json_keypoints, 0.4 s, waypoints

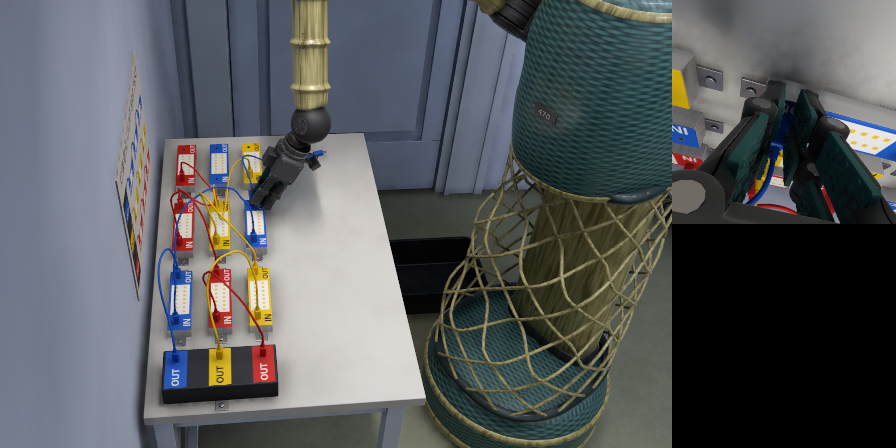R 679 -353 45, 40 -23 -89, 50 86 0, 11. Camera 1385 810 1219, -46 -58 -68, -81 59 4
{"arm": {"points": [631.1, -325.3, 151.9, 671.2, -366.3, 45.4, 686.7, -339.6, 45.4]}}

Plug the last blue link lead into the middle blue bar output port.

{"arm": {"points": [631.2, -325.8, 151.6, 667.6, -373.2, 45.0, 690.6, -333.4, 45.1]}}
